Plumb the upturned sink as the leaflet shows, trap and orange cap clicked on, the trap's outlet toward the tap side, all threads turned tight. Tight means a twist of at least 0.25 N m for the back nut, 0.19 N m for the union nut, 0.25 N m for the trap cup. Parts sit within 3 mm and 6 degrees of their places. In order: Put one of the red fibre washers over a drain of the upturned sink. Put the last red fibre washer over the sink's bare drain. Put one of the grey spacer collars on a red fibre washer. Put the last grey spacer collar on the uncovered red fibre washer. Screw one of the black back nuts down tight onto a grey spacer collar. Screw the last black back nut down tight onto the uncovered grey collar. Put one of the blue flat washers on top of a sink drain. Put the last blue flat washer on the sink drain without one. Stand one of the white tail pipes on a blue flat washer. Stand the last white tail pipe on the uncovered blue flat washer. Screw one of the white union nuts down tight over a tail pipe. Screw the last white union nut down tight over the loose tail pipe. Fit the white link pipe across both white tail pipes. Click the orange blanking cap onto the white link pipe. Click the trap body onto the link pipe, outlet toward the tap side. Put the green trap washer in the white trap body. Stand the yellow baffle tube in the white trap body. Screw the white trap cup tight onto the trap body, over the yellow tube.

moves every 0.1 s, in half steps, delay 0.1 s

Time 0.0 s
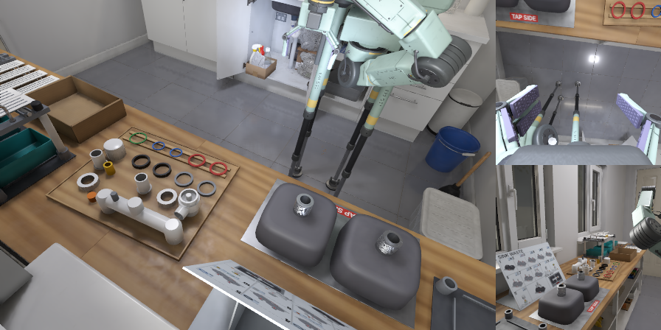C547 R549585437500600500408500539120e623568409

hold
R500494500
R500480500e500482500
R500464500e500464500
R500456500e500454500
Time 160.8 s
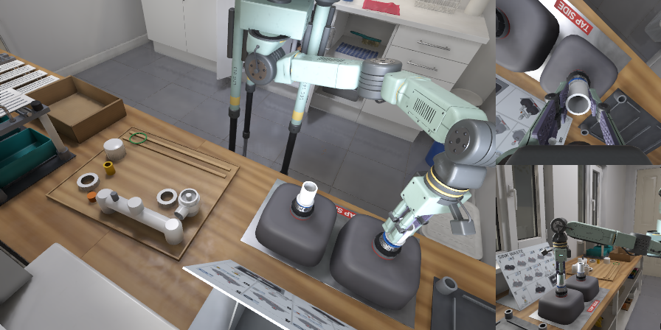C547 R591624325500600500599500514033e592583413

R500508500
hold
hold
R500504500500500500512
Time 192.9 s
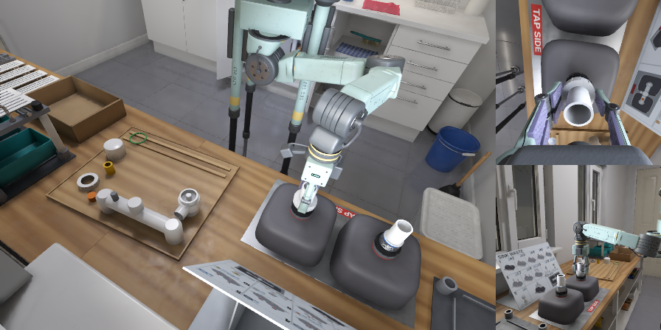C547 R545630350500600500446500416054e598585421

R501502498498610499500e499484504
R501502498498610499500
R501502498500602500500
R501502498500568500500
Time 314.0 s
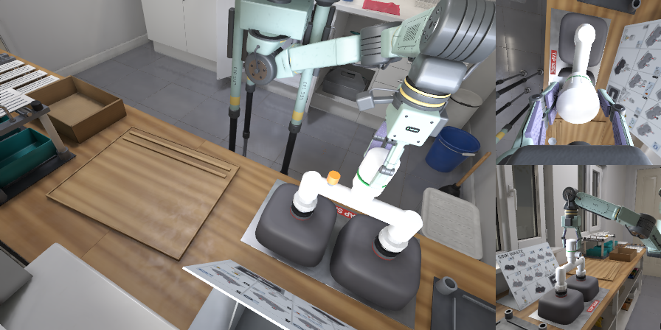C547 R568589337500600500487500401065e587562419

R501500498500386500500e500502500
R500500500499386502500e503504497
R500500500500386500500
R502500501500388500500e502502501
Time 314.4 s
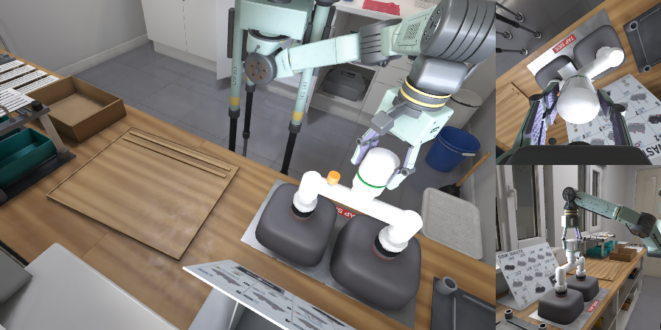C547 R568589337500600500565500424065e587562419

R500500500500386500500e501504498
R500500500500386500500e501502498
R500500500500386500500e500500500
R500500500500388500500e500502500
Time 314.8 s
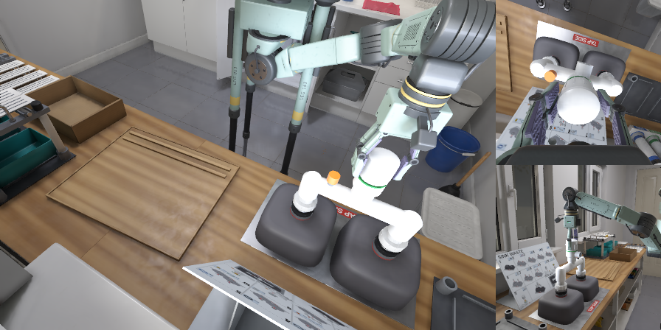C547 R568589337500600500599500488065e587562419

R500500500500384500500
R500500500500386500500e500500500
R500500500500388500500e503506497
R500500500500384500500e501504498
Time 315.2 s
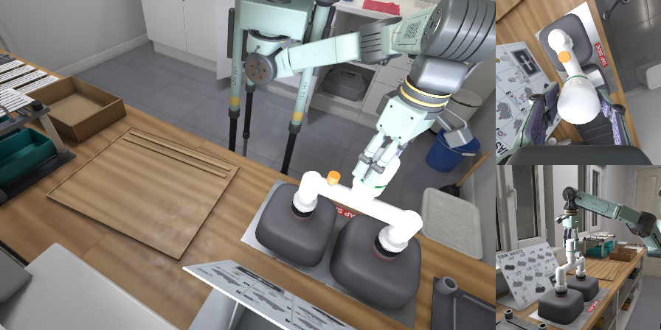C547 R568589337500600500575500566065e587562419

R500500500500392500480
R500500500500430500500e500500500
hold
hold
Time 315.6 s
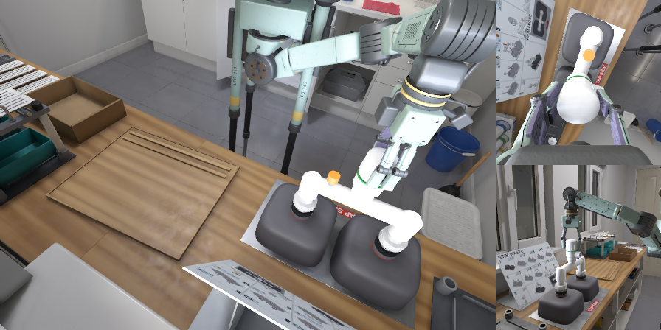C547 R568589337500600500514500599058e587562419

hold
hold
hold
hold
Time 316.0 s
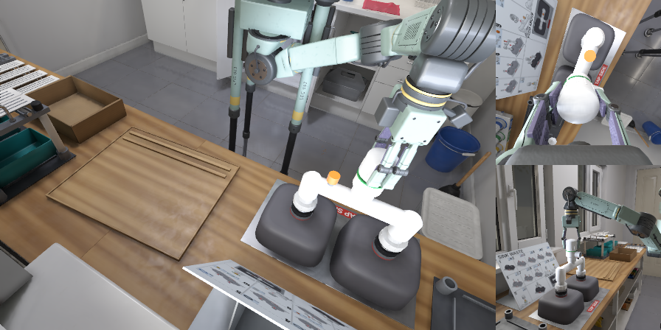C547 R568589337500600500513500599056e587562418

R500502500500508500500
R500502500500546500500
R500502500500588500500
R500502500500610500500
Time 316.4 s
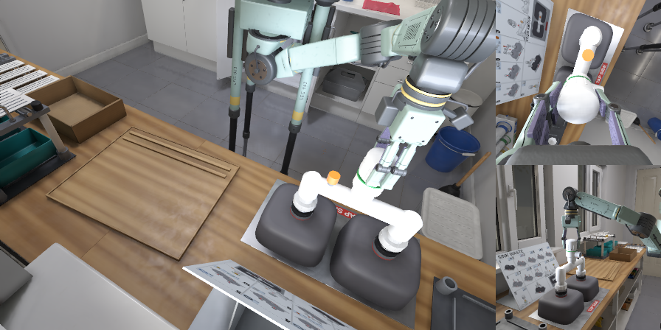C547 R568589337500600500535500594056e587564418

R500502500500616500500
R500502500500612500500
R500502500500612500500
R500502500500614500500
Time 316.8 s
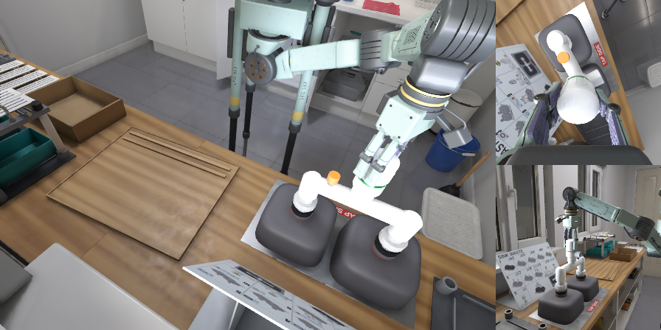C547 R568589337500600500593500538056e588567416

R498502499500616500500
R498502499500614500500e500502500
R498502499500614500500
R500502500500616500500e502500501
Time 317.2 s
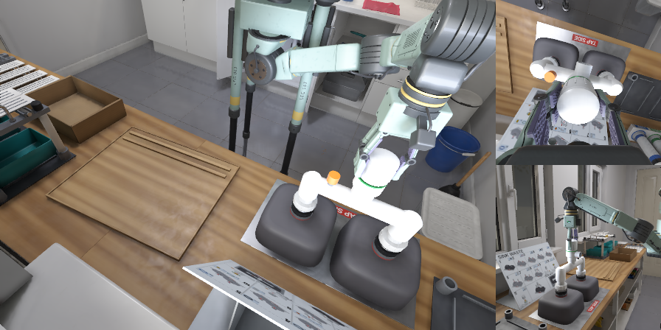C547 R568589337500600500594500466056e588568415

R500502500500614500500e502498501
R500502500500614500500
R500502500500616500500e500500500
R498502499500616500500
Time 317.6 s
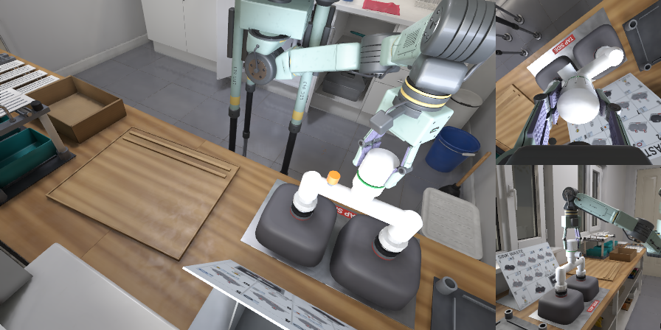C547 R568589337500600500537500407056e588569415

R498502499500616500500e500498503
R498502499500616500500
R500502500500616500500e502500504
R500502500500614500500
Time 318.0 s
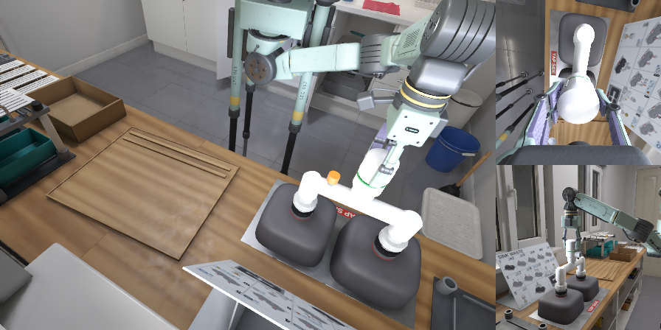C547 R568589337500600500445500417056e588569415

R500502500500612500500e502500501
R500502500500612500500e500498503
R500502500500604500500
R500502500500568500500e502500501
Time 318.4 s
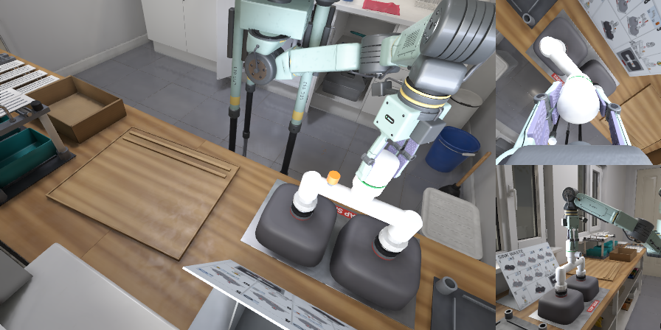C547 R568589337500600500403500475056e588569415

hold
hold
hold
R500502500500500500510
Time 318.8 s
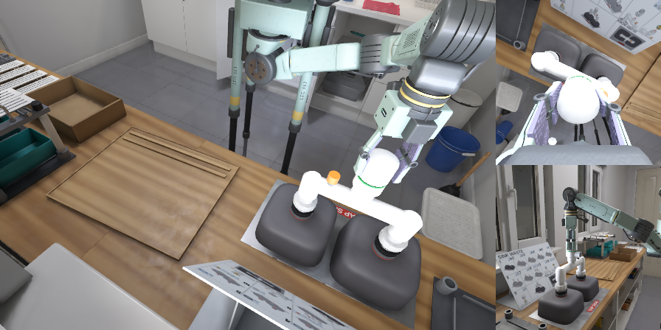C547 R568589337500600500400500504056e588568416

R500502500500500500509
hold
hold
R499498502500474500500
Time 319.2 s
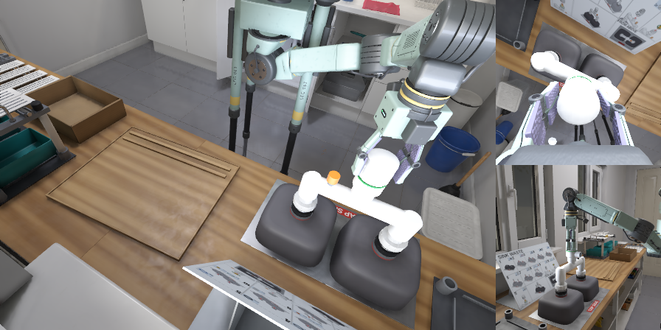C547 R568590337500600500400500504065e588569416

R500498500500430500500
R500500500500398500500
R500500500500386500500
R500500500500384500500
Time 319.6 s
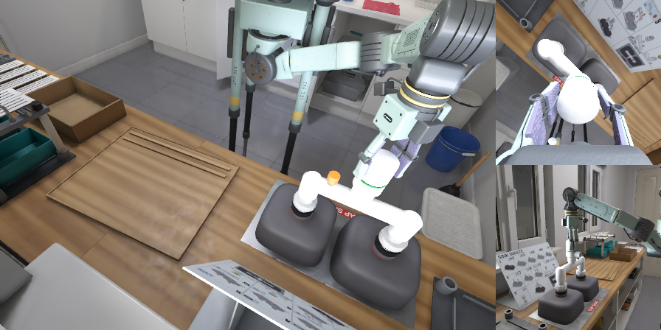C547 R568590337500600500407500462065e588567416

R500500500500384500500
R501500498500384500500
R500500500500386500500
R500500500500386500500
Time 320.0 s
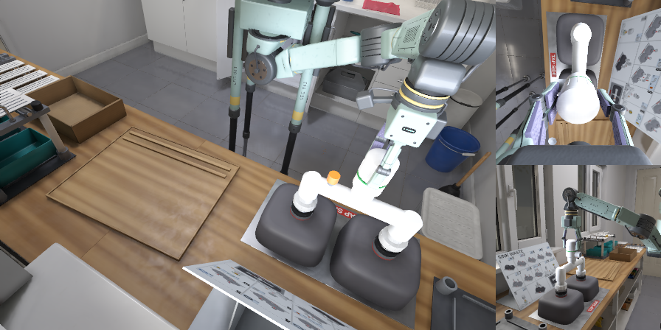C547 R568590337500600500477500403065e587563418

R500500500500384500500e499498502
R500498500499386502500e503506500
R500500500499386502500e503504500
R500500500500386500500e500500500
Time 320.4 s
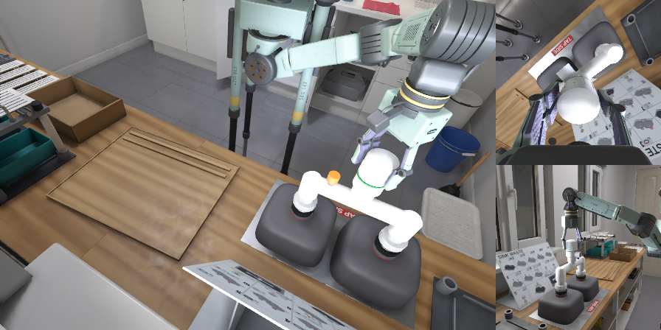C547 R568589337500600500558500418065e587562419

R500500500500386500500e500500500
R500500500500388500500e500500500
R500500500500386500500e500500500
R500500500500384500500e501500498
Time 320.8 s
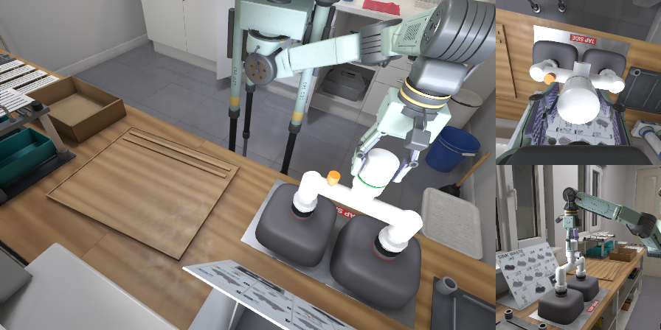C547 R568589337500600500597500478065e587562419

R500500500500384500500e501502498
R500500500500384500500e500502500
R500500500500386500500
R500500500500386500500e500500500
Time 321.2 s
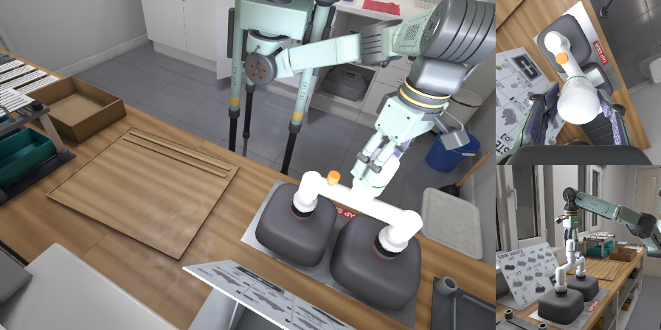C547 R568589337500600500575500567065e587562419

R500500500500384500500e503504497
R500502500502386501500
R500500500500386500500e498500499
R499500502500412500480
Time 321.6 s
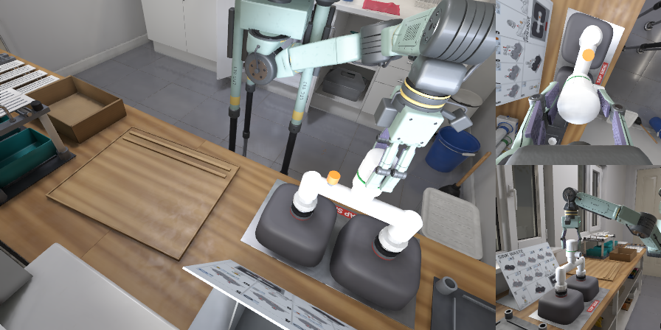C547 R568590337500600500510500600065e587562419

R499500502500456500500
R500500500500488500500
R500500500
hold
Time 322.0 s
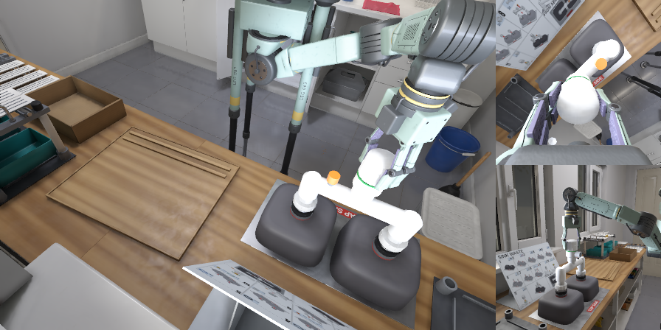C547 R568589337500600500469500595056e587562419

hold
hold
hold
R500500500500526500500
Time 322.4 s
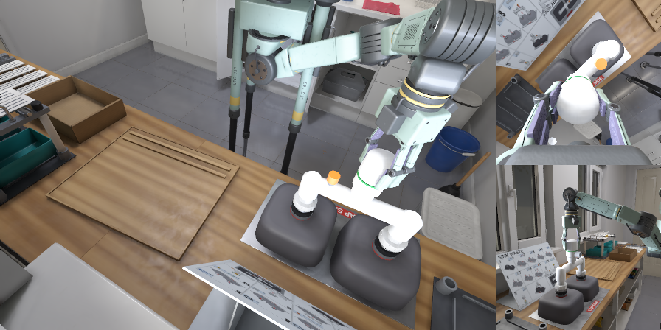C547 R568589337500600500470500595056e587562419

R500500500500570500500
R500500500500602500500
R500500500500614500500
R500500500500616500500
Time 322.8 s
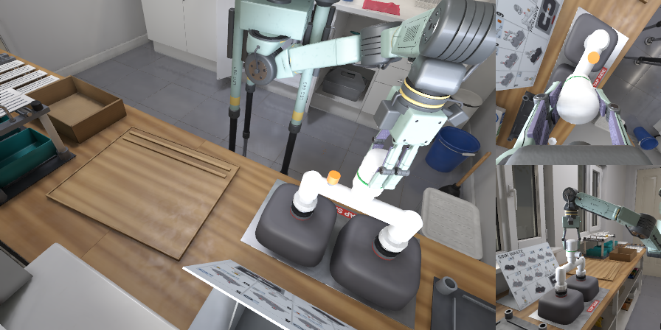C547 R568589337500600500512500599055e587564418

R500502500500614500500
R500502500500616500500
R500500500500614500500e501502498
R498500499500614500500
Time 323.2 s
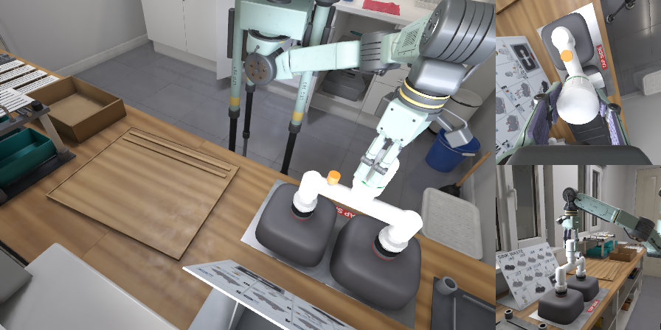C547 R568590337500600500582500557055e588567416

R500500500500614500500
R500502500500614500500e500498500
R500502500500614500500e499490507
R500500500500614500500
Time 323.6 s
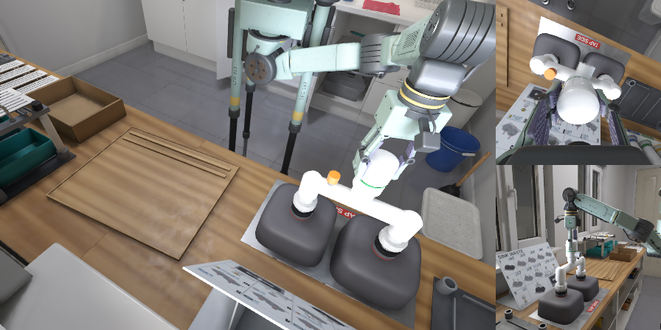C547 R568590337500600500594500466055e588567417

R498500499500614500500
R498502499500616500500e500496503
R500502500500614500500
R500502500499614502500
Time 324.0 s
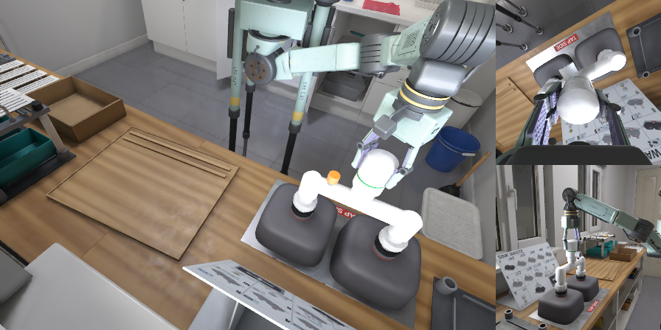C547 R568590337500600500538500407055e588567416

R498502499500616500500e500498503
R498500499500612500500
R500500500500612500500e500502500
R500502500500616500500
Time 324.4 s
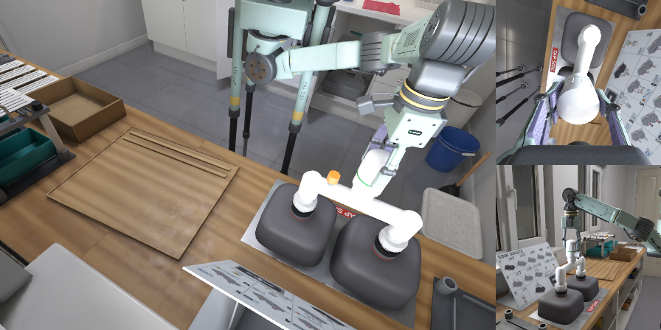C547 R568590337500600500466500406055e588567416

R500502500499614502500e502496504
R500500500499590502500
R500500500500544500500
hold
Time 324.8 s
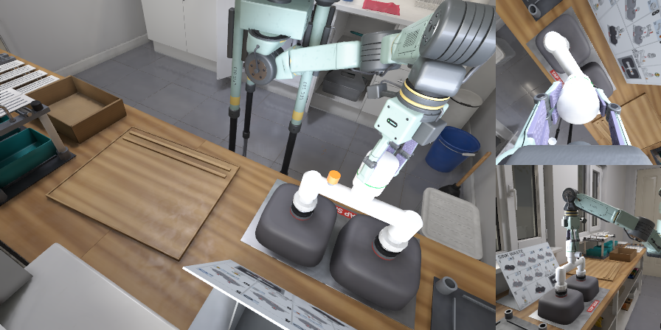C547 R568590337500600500409500459055e588567416

R497502500500506500500
hold
hold
R498502499500506500511
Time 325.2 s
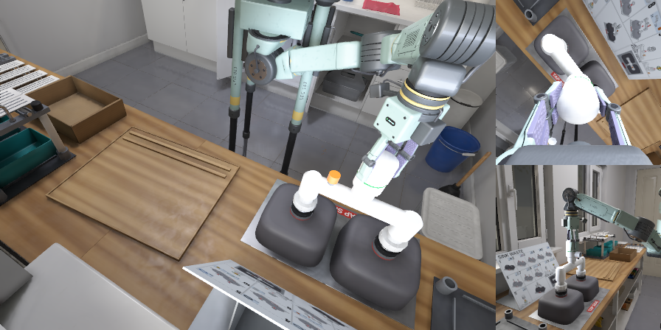C547 R568590337500600500409500460055e588567416

hold
hold
hold
R502498501
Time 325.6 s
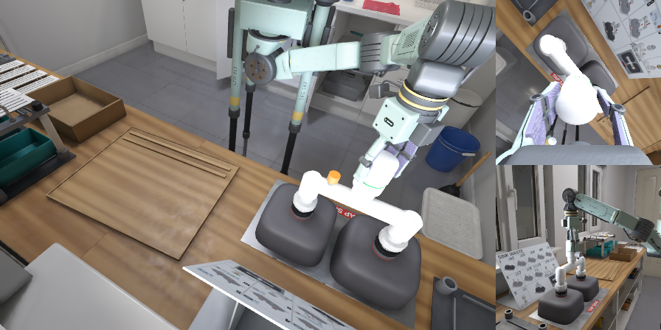C547 R568590337500600500408500462067e588568416

hold
hold
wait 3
R500490500
R497478503
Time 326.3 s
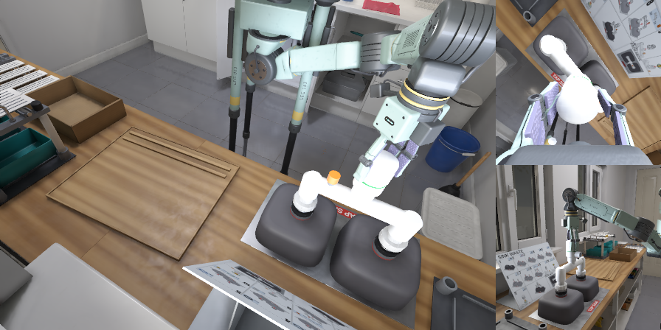C547 R568590337500600500407500462067e588567416

R494468513
R488468527e500476521
R477490549
R463512565500500500523
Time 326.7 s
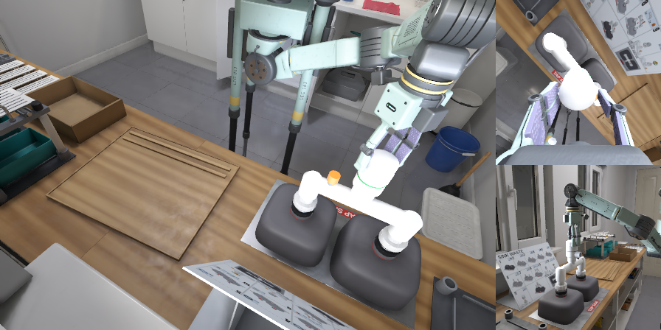C547 R566584340500600500407500462067e587564418

R442518569e532518533
R424510562
R419504549
R426500537
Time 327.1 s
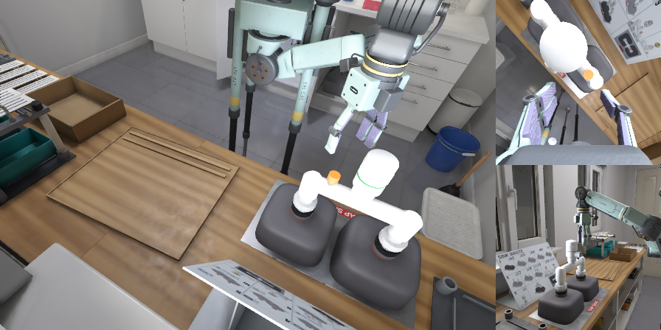C547 R555586354501600499407500462080e593565425

R445498527
R466500516
R484500507
R495500503
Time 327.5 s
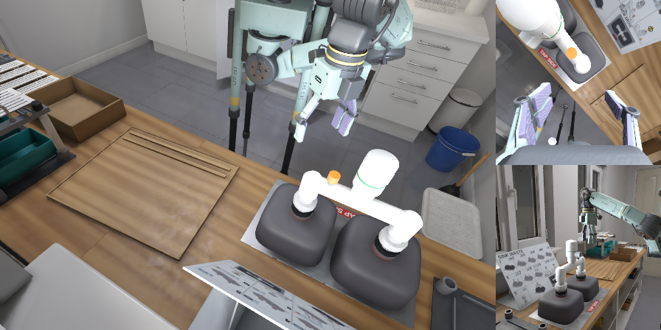C547 R543586360501600500408500462090e592564425

hold
hold
hold
hold
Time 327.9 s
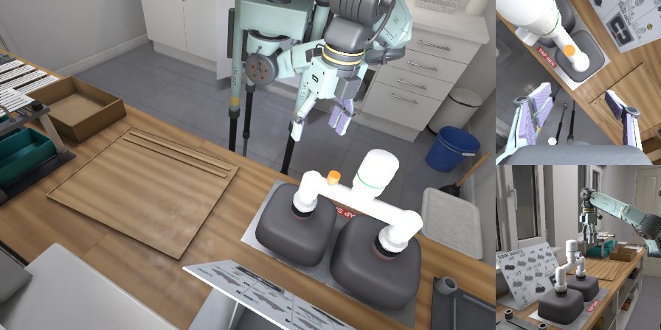C547 R542586360500600500407500462090e592564425

hold
hold
hold
hold
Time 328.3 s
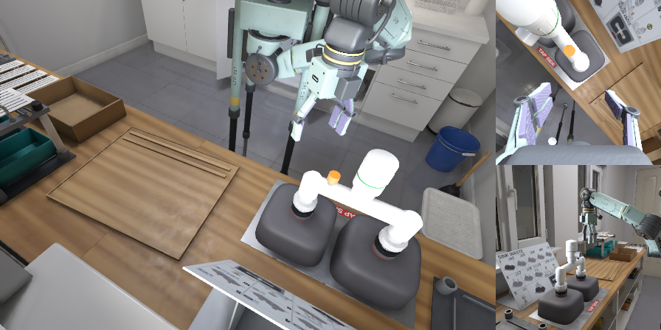C547 R542586360500600500407500462090e592564425

hold
hold
hold
hold
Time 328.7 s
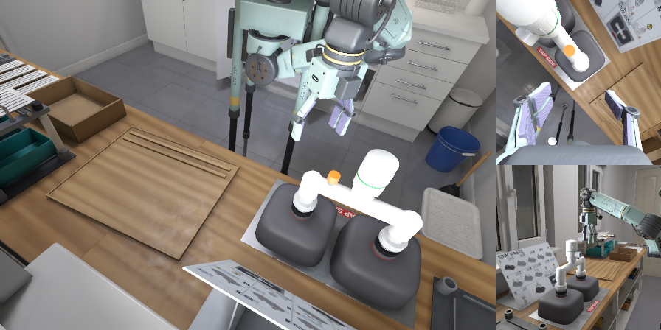C547 R542586360500600500407500462090e592564425

done
